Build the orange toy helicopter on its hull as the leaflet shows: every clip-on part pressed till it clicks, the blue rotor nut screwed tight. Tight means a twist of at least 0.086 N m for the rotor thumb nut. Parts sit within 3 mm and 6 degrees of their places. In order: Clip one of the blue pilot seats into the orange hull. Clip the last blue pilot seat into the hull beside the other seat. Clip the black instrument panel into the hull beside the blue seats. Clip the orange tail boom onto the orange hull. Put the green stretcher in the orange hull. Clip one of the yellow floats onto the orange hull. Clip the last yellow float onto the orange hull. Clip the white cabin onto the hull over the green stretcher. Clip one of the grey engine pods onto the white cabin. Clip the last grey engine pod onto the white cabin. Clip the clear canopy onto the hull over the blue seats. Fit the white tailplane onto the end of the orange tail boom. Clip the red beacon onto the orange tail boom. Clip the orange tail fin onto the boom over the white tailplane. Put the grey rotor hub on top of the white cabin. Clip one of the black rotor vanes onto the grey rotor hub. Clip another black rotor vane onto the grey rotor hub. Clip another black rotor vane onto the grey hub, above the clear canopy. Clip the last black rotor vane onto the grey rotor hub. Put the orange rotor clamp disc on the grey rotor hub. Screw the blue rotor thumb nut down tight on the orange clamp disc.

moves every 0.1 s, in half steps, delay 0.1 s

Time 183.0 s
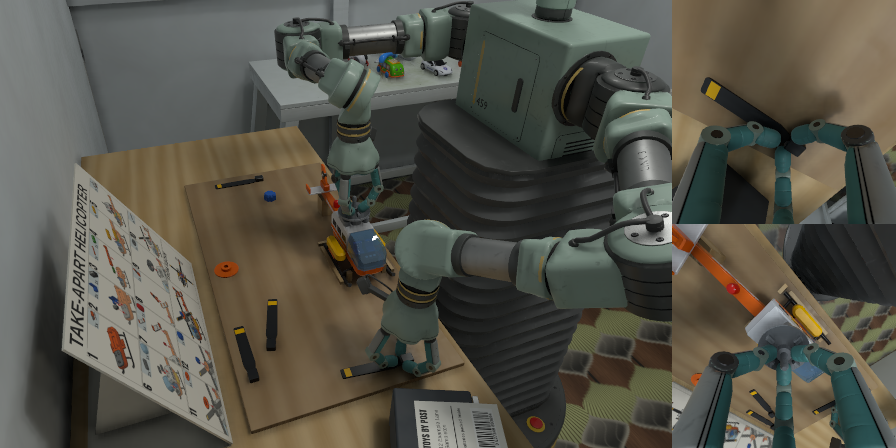C536 R508639457503600500561498421015t500483646i515509646m490506644e480581522 L526669387493600498514503599015t500518633i511494630m487491633e582582349

Rt500498500i502501500m498501500
Rt500498500
hold
R501496503
R501490503t500499500
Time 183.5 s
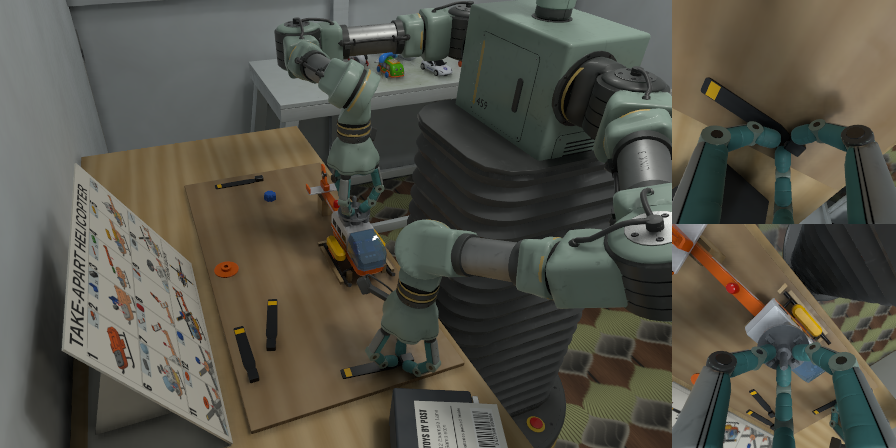C536 R508639456503600500561498421019t500481646i516510646m488507644e480581522 L527669387493600498514503599015t500518633i511494630m487491633e582582349

R501482503 Lt500497498m502505498
R501470503m497502501
R503464502i501500500m495503501
R503470502t500499501m495503502
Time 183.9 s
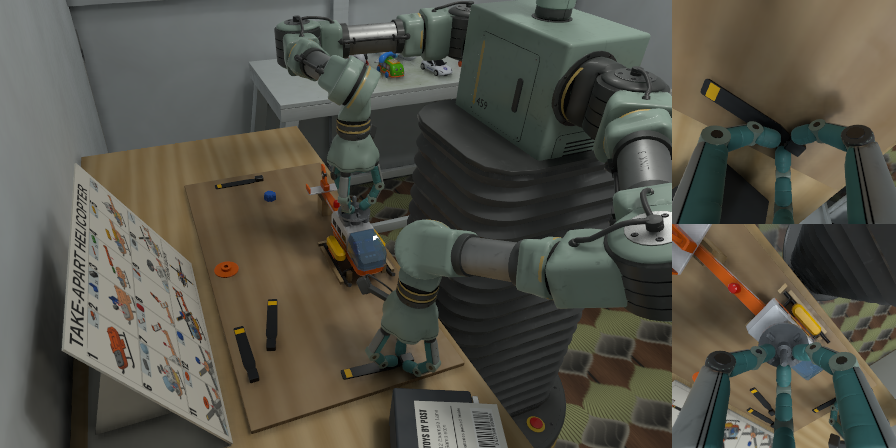C536 R508636457503600500561498421021t500480646i517510646m487508645e480579522 L526669387493600498514503599015t500518632i511494630m487491633e582582349

hold
hold
R501496503
Rm499501500
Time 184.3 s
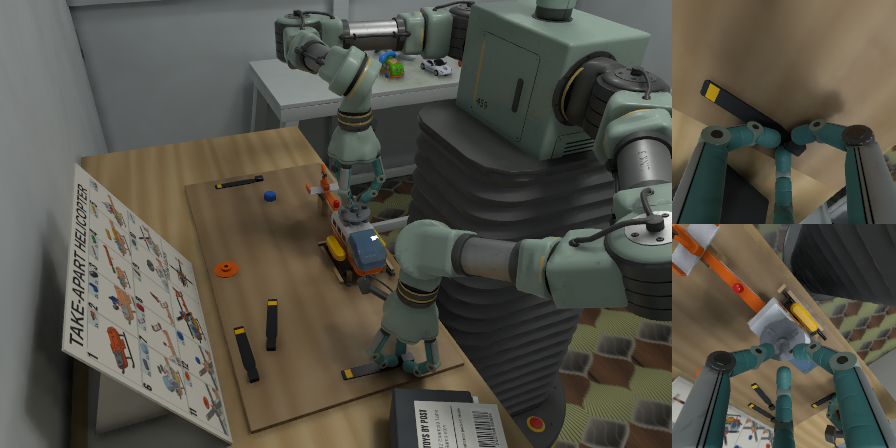C536 R508633456503600500561498421025t500479647i517510646m482510646e480578521 L526669387493600498514503599015t500518632i511494630m487492633e582582349

hold
Rt500497501i503502502m497502501
Rt500483505i516509505m485509505
Rt500460505i534519505m466519505
Rt500452500i544525500m455526500
Rt500461495i538522495m462522495
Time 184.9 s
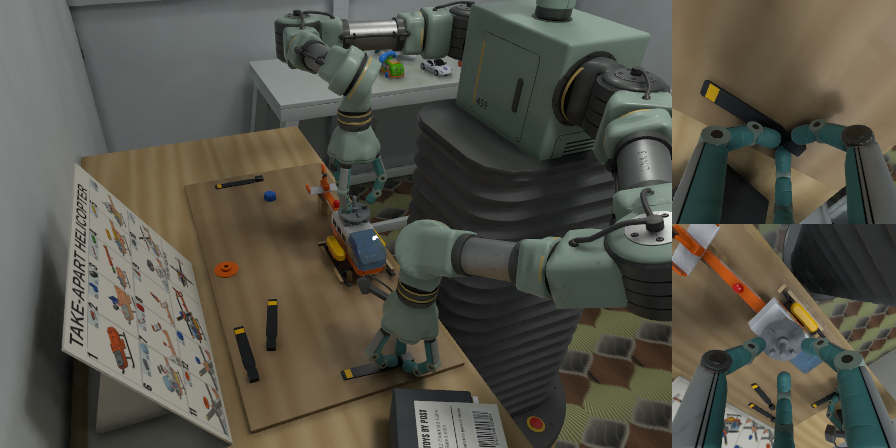C536 R508633456503600500561498421081t500450653i541523652m459524652e480578522 L526669387493600498514503599015t500518632i511494630m487492633e582582349

Rt500478494m478513494
Rt500488496
hold
hold
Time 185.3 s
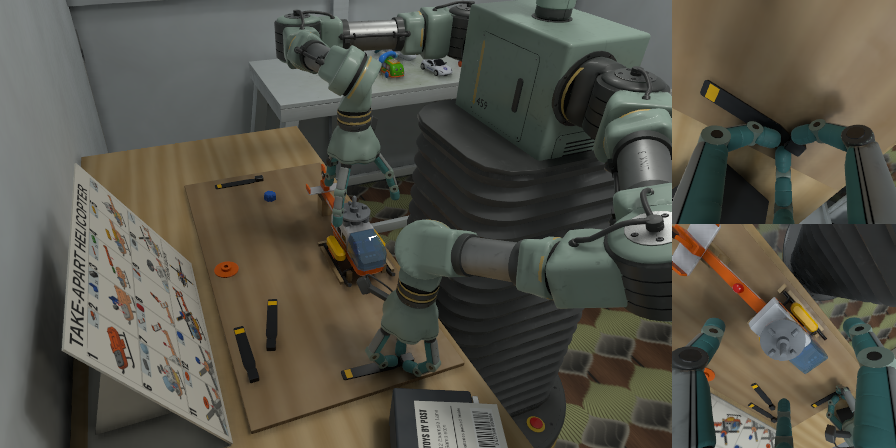C536 R508633456503600500561498421142t500418646i570541647m430541647e480578522 L526669387493600498514503599015t500518632i511494630m487492633e582582349

Rt500500501
R497498508502494501500t500514501i493496500m507496500
R490498515502484501500i490494500m510494500
R480496527500468500500t500510499i490494500m510494500 L501490503
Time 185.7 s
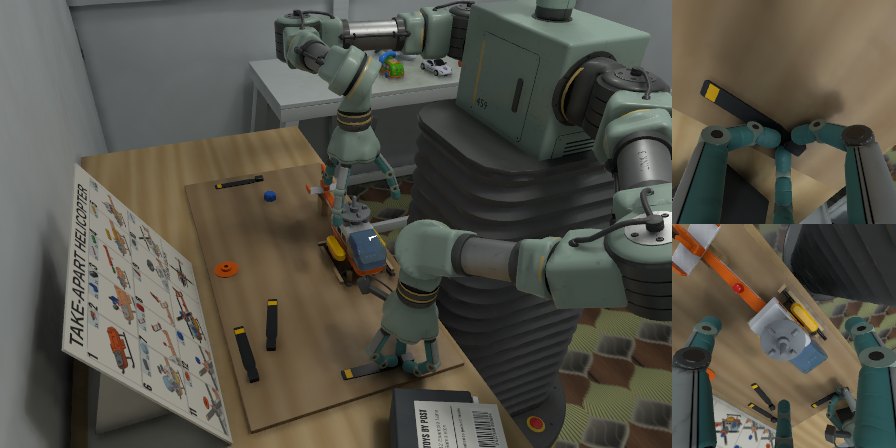C536 R507633457503600500562499422136t500425648i566538647m434538647e480577522 L527669387493600498514503599015t500518632i511494630m487492633e582582349

R470496538500452500500t500506499i491495499m509495499 L501478503
R463496550501438498500t500506500i491495500m509495500 L498460511
R456496557501428498500t500505500i490494500m510494500 L495442523
R453496560501422498500t500506500i490494500m510494500 L485430545500498500500
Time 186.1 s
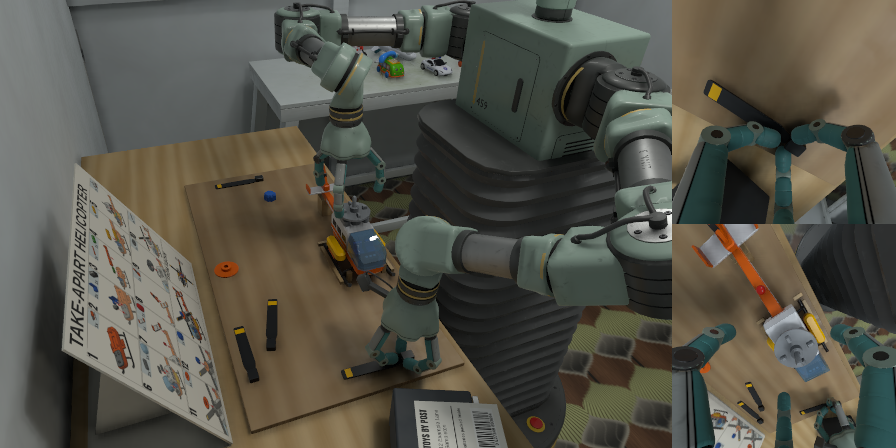C536 R502633463503600502581499441111t500435647i554531647m446531647e479573530 L526666387492600498514503599015t500518632i511494630m487492633e582579349

R451496564500420500500t500507500i490494500m510494500 L474428573
R451496564500418500500t500508500i490494500m510494500 L464432596498496499500
R450498565501418498500t500508500i490494497m510494497 L459438610
R448498564501416498500t500508500i490494493m510494493 L458442616500496500500
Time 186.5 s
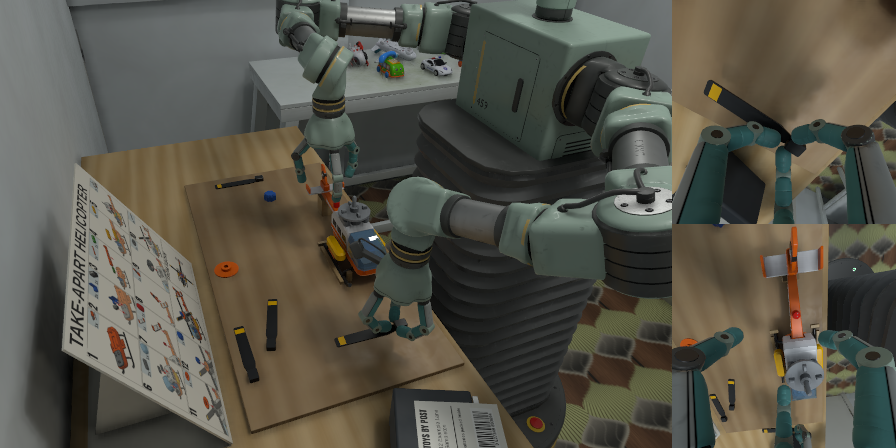C536 R494633473502600503599498483086t500444647i542524647m458524647e479568541 L522655399493600497513503599015t500518632i511494630m487492633e571574354

R450496563500416500500t500508500i489494489m511494489 L457444617500496500500
R451496564500416500500t500509499i489494489m511494489 L457446617502496501500
R451496564502416501500t500512493i490495493m510495493 L457446617502496501500
R451496564502416501500t500512490i491495497m509495497 L457446617502496501500
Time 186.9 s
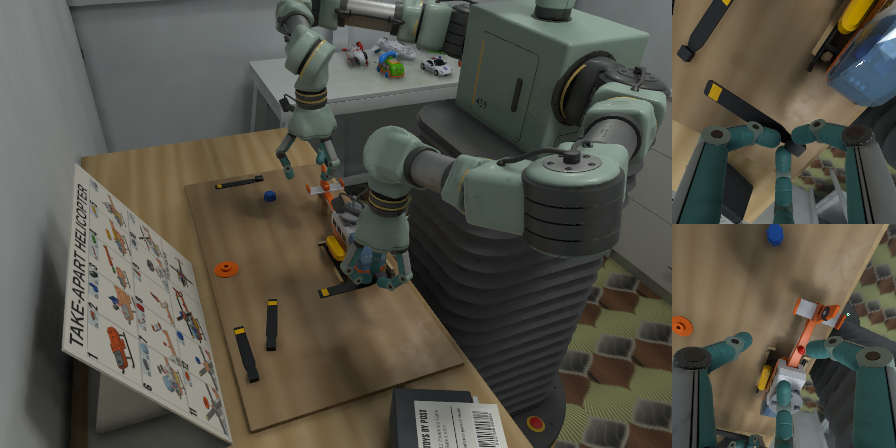C536 R486633483501600504595498530056t500455646i527516634m473516634e480564552 L514646418493600497510504599015t500518632i511494630m487492633e554570364

R450496563502416501500t500512488i495497499m505497499 L457446617500496500500
R450496563502416501500t500511492i495497499m505497499 L457446617500496500500
R450496563502418501500t500508496i497498500m503498500 L458448619502496501500
R451496561502418501500t500506499 L460460612502496501500
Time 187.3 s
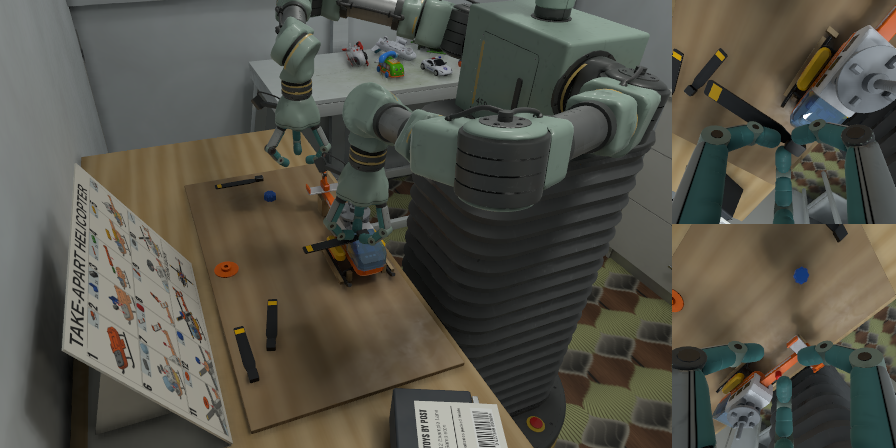C536 R477633494499600505571497570034t500471633i520512633m480512633e483561561 L507637437493600497508504600015t500518632i511494630m487492633e540565379

R452496562502416501500t500505500 L463480605502496501500
R452496562500416500500t500505500 L471506581
R451496561500416500500 L483528551
R451496561502416501500 L495532523
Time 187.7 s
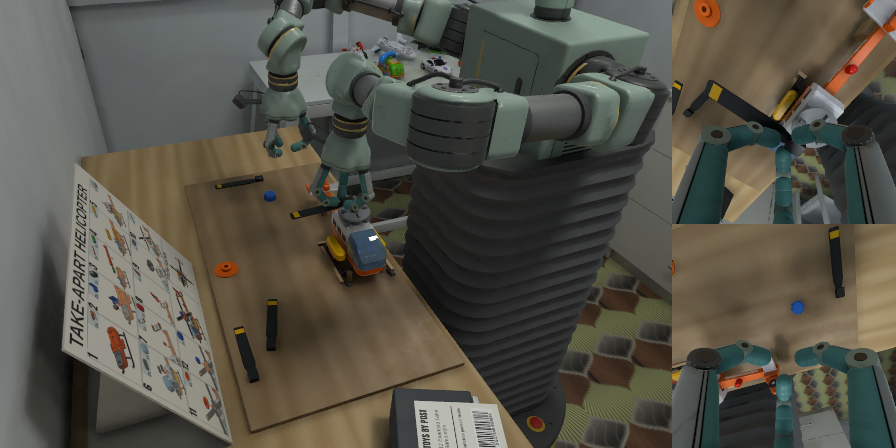C536 R468633504496600504532497595027t500478633i519511633m481511633e486559570 L501635453493600497506503600015t500518632i511494630m487492633e531565392

R452494559501416503500 L501522506
R452496559501416503500 L503510499
R452496562501416503500e519492536
R451502564502416501500
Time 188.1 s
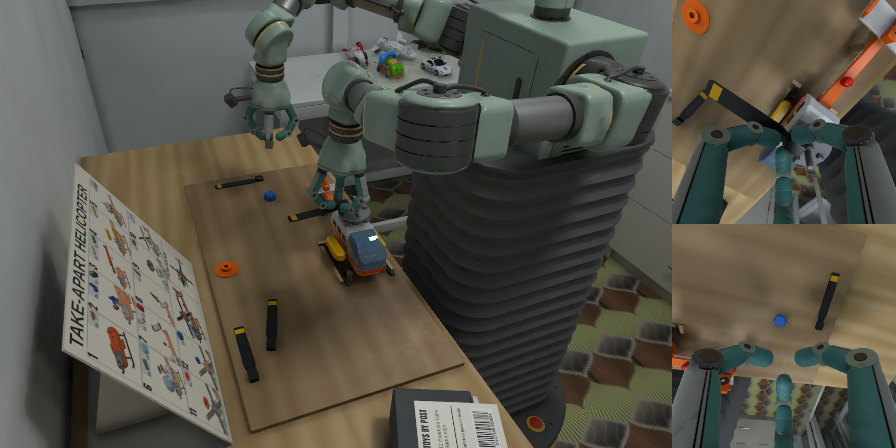C536 R460632514494600502485497599027t500479633i519511633m481511633e490558578 L500639455493600498506503600015t500518632i511494630m487492633e530568392

R450508563502416501500
R452522559500418500500
R454538556499422502500
R462562547499436502500
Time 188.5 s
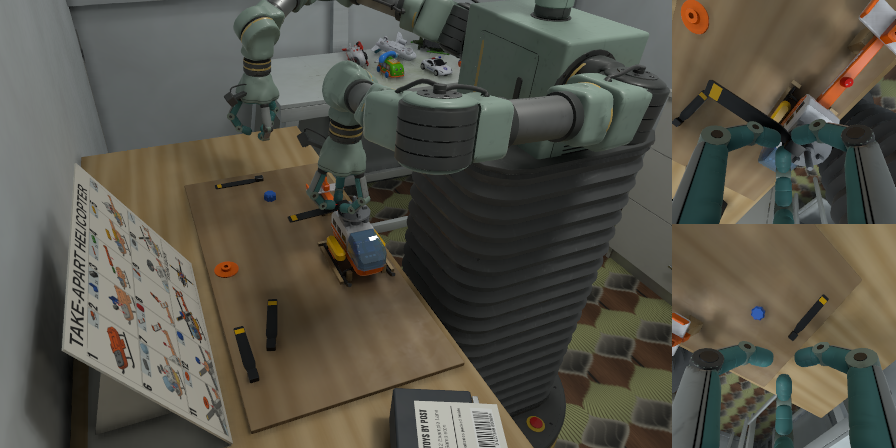C536 R451635524494600499442497581027t500479633i519511633m481511633e493559583 L500639455492600498506503600015t500518632i511494630m487492633e530568392

R475590534501454503500
R487606520502472501500
R496610509
R499596502
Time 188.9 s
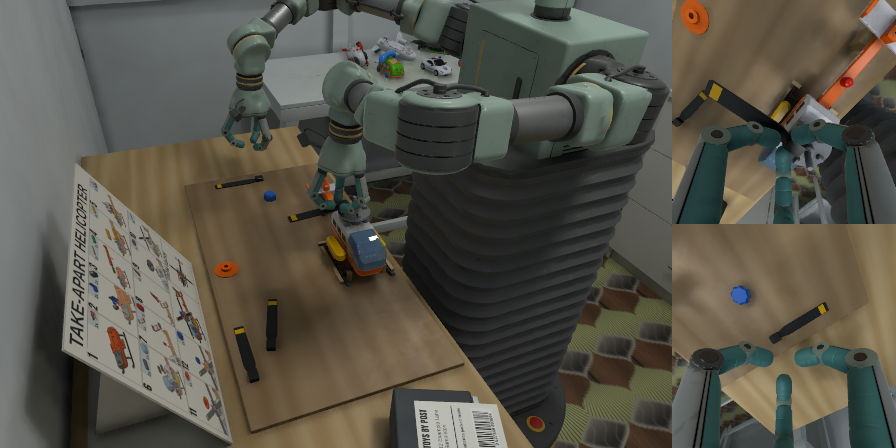C536 R447650530494600498423497564027t500479633i519511633m481511633e491567583 L500639455492600498506503600015t500518632i511494630m487492633e530568392

R503578499
R504552498499500502500
R504528498
hold
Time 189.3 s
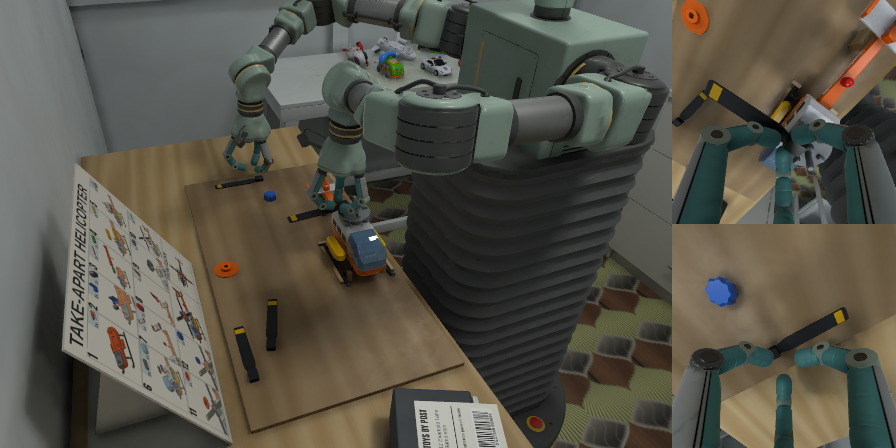C536 R447663530494600498422497563027t500479633i519511633m481511633e490573582 L500639455492600498506503600015t500518632i511494630m487492633e530568392

R503500499
hold
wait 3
R504496498 L503498495
hold
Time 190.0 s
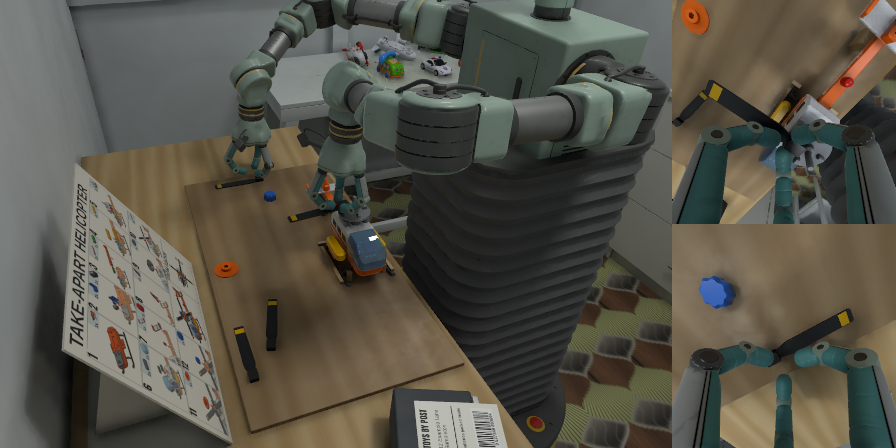C536 R447664530494600498422496563027t500479633i519511633m481511633e490574582 L500639455492600498506503600015t500518632i511494630m487492633e530568392

hold
hold
hold
R503510499 L504500501494500506500
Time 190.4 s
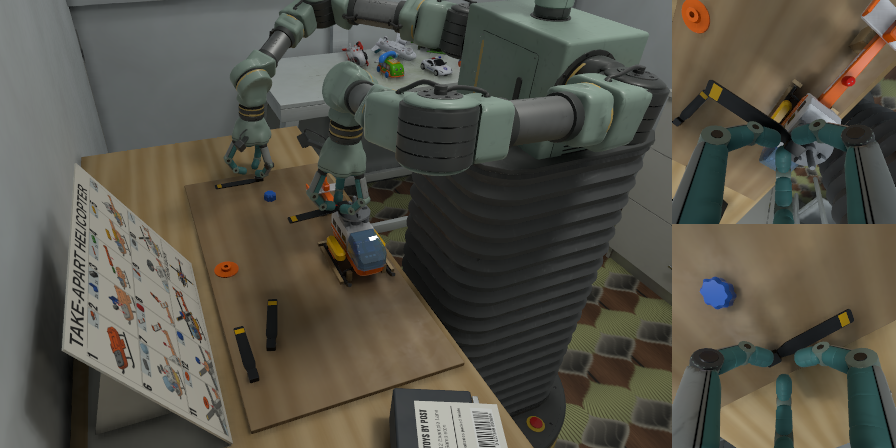C536 R447663530494600498422496563027t500479633i519511633m481511633e490574582 L500639455492600498506503600015t500518632i511494630m487492633e531568392

R504524501 L506502502491502511500
R504530501 L506506502
R504526501 L504510501494502506500
hold
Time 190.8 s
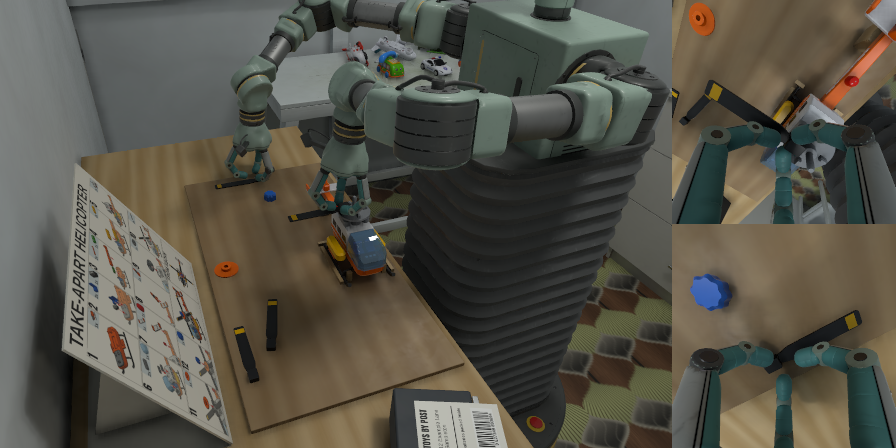C536 R447668530494600498422497563027t500479633i519511633m481511633e490576581 L500640455488599493507507599015t500518632i511494630m487492633e530567394

hold
L504500498
hold
R503498499
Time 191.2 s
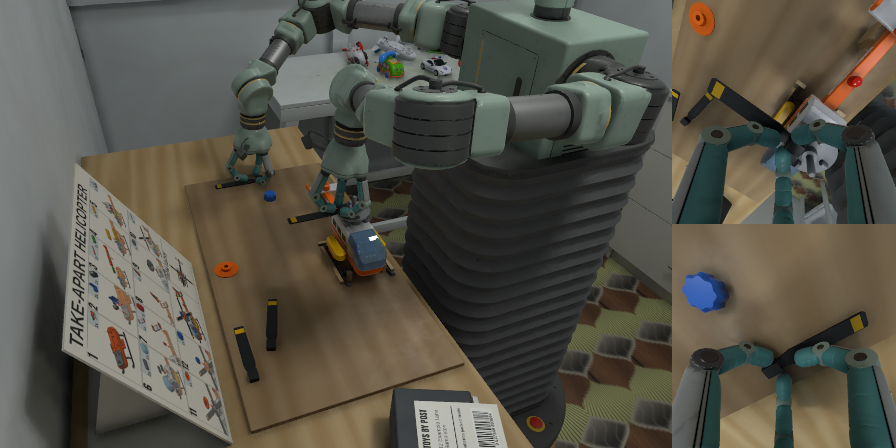C536 R447669530494600498422496563027t500479633i519511633m481511633e490576581 L500641455488599493507508599015t500518632i511494630m487491633e529567394

hold
hold
Rt500504500i495497500m505497500 L503508499
L503516499
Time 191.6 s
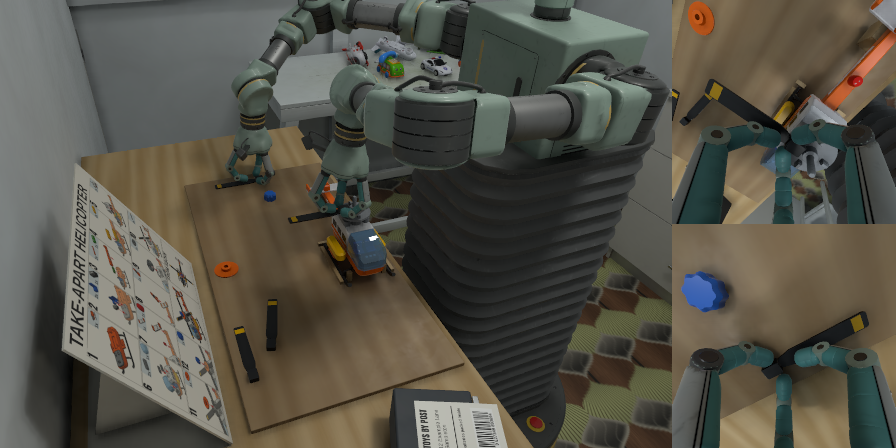C536 R447669530494600498422497563024t500480633i518510633m482510633e490577581 L500641455488599493507508599015t500518632i511494630m487492633e529567394

Rt500504500i495497500m505497500 L503516499
Rt500504500i496498500m504498500
Rt500500499i499499499m502499499
Rt500501498i497498497m504497496
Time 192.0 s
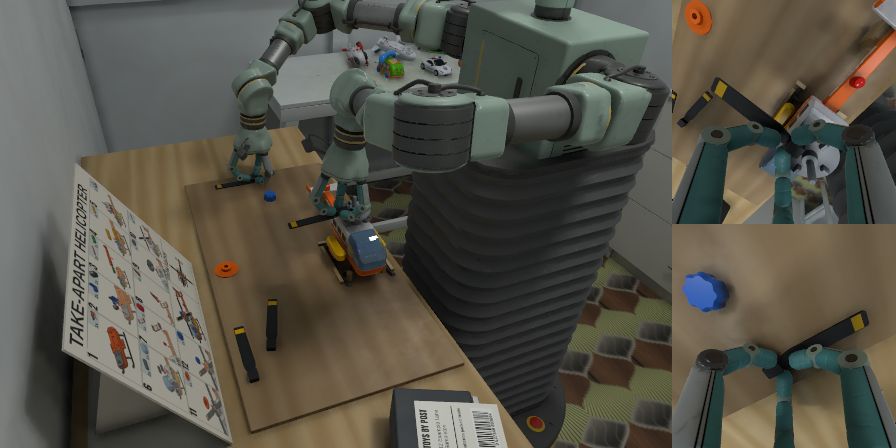C536 R447669530493600498422496563016t500483633i512507633m486509634e490577581 L500643455487599493507508599015t500518632i511494630m487491632e529568394

hold
Rt500504498i497498498m504496497
Rm503496499 L504504498t500499500m501503499
L504500498t500500501m501500500
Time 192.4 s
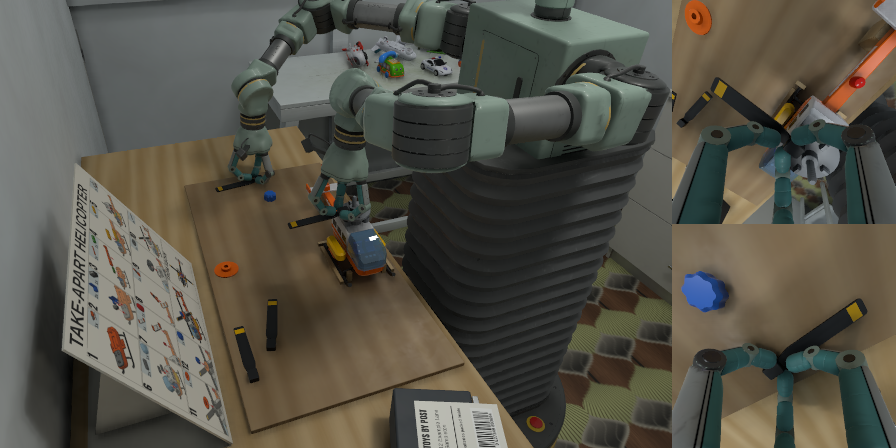C536 R447669530494600498422496563013t500482632i510505630m488509633e489577581 L500643455488599493507508599015t500518632i511494630m487491632e529568394

Rt500503499m503495498 L503496499t500502500i501499500m499499500
Li502499500m498499500
L503492499
L503484499
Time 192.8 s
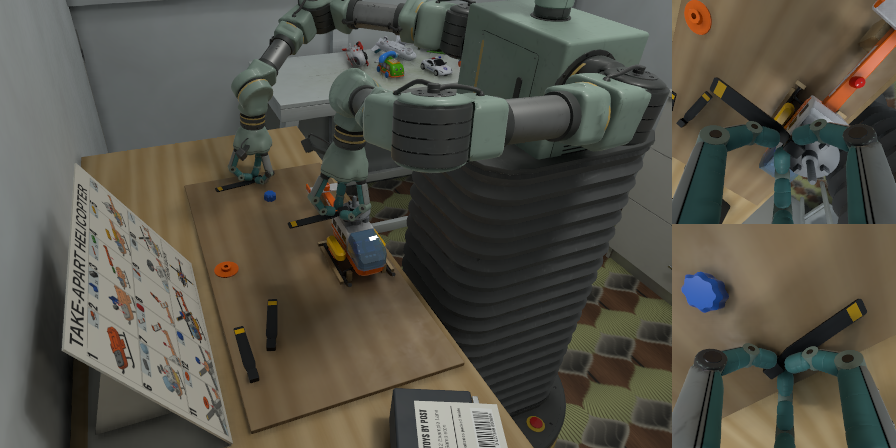C536 R447669530494600498422497563013t500483633i509505630m488509633e490577581 L500643455488599493507508599018t500519632i513493630m486490632e529568394

L503476499i502499500m498500500
L503472499i503498501
L507476493t500500501i503498502
L515480481
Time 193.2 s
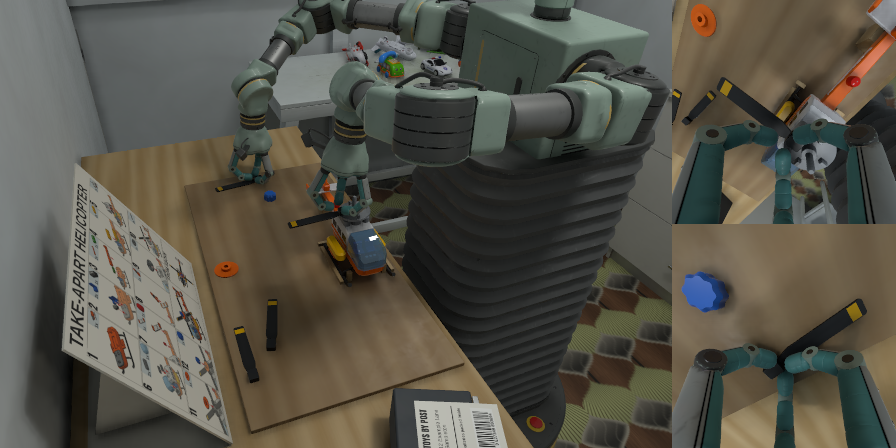C536 R447669530494600498422497563012t500482633i509505630m488509633e490577581 L500639455488599493507508599021t500520632i515491631m484490632e530566394

Rm502494497 L518490476
L516500479
L510512488m499501500
L506520494
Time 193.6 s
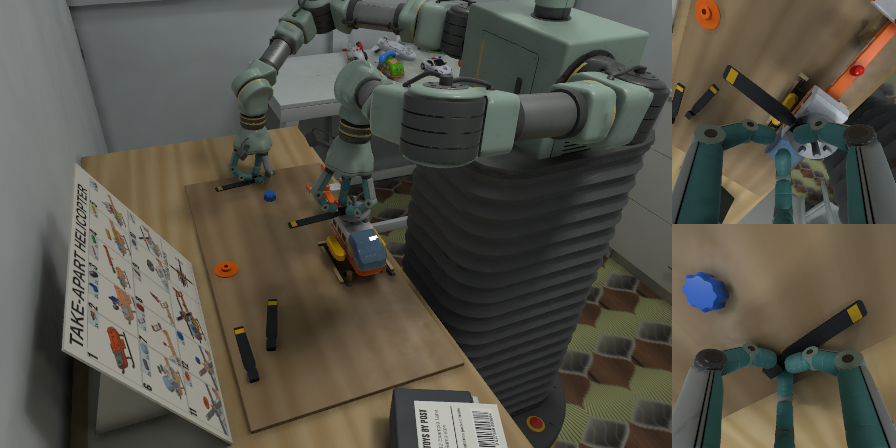C536 R447669530494600498422496563013t500482633i509505630m487509633e490577581 L502639451488599493507508599022t500519633i516491632m484490632e532565391

L504520498
L503514499
L504504498
L503490495
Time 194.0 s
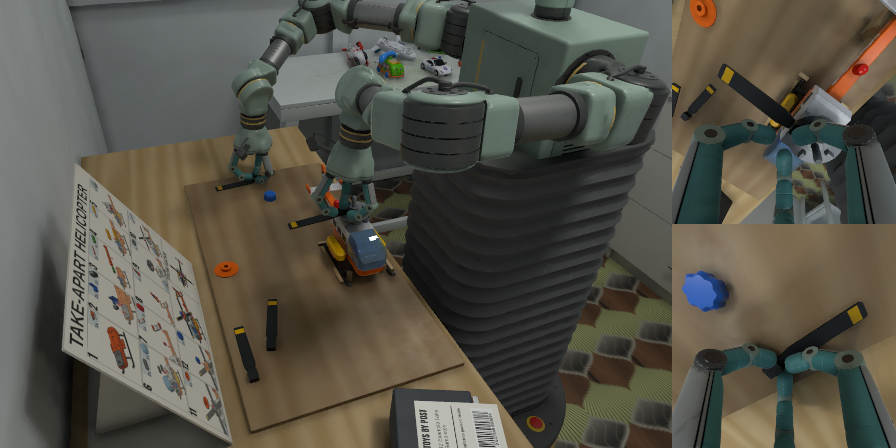C536 R447669530494600497422497563013t500482633i509505630m487508633e490577581 L503640452487599493507508599021t500518630i516491632m483491632e531566391

L503478495t500502503
L502468497t500501503
L501470496500492500500t500500501
L498482492500480500500
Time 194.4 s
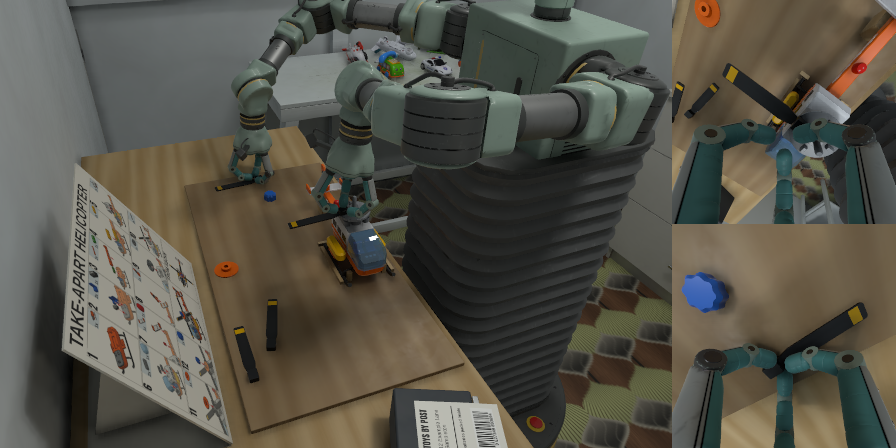C536 R447669530494600498422497563013t500482633i509505630m487508633e490577581 L502637451488599493506508599022t500519634i516491632m483491632e532564390

L493496481500464500500t500500499
L488504471501448498500
R503490499 L484510463501434498500
R503476499 L481512459501422498500
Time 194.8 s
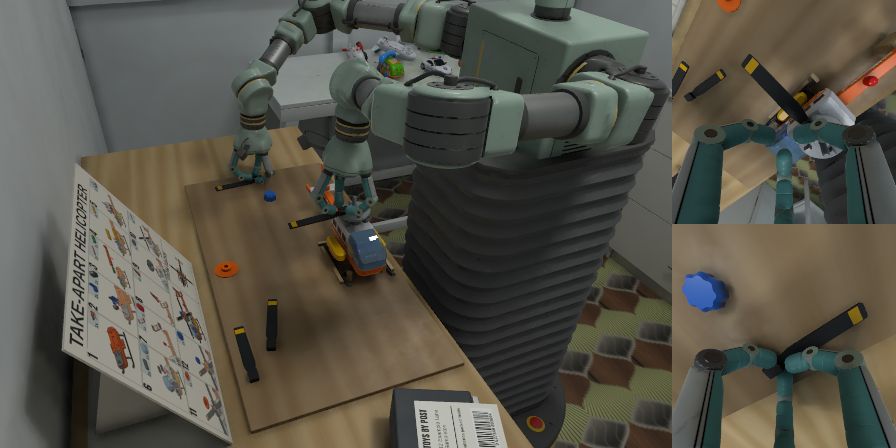C536 R447669530494600498422497563013t500482633i509505630m487508633e490576581 L500637447491599490481508598022t500519633i516491632m483491632e532565389

R504456498 L479514455500416500500
R506432494500502500500 L479514455502412501500
R519416482500514500500 L479514455502412501500
R538406463500530500500 L478514453502412501500
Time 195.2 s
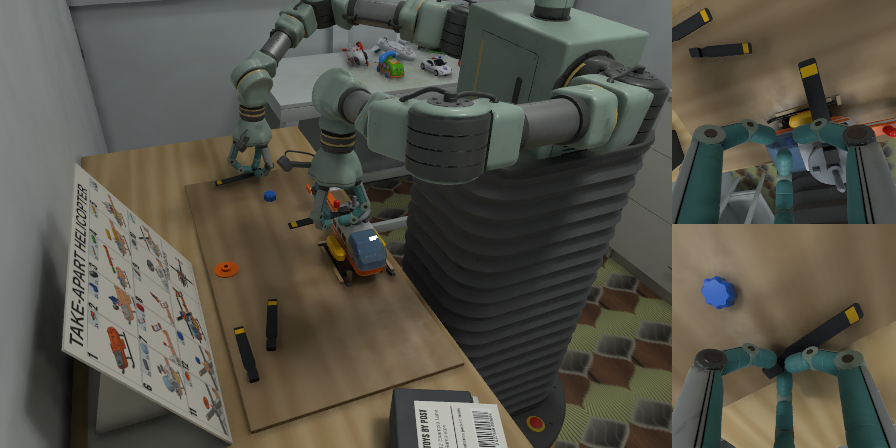C536 R448660529493600498423497564013t500482633i509505630m487508633e491572582 L497640440497599488437507577022t500519633i516491632m483491632e533569387

R561412440500546500500e495454482 L478514453502412501500
R577428422500560500500e487460468 L478514453502412501500
R589446408500568500500 L478514453502412501500
R594460404500574500500 L478514453502412501500
